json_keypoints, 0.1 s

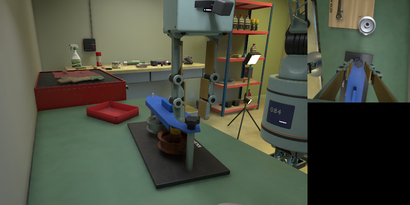R 842 217 172, 0 0 -100, 98 -17 0, 47. Camera 1119 573 314, -43 -86 -28, -89 45 0
{"arm": {"points": [842.2, 217.0, 291.6, 808.7, 222.8, 171.7, 874.8, 211.2, 171.4]}}

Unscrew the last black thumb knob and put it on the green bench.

{"arm": {"points": [842.1, 216.7, 280.5, 808.7, 222.9, 160.6, 874.7, 210.6, 160.4]}}
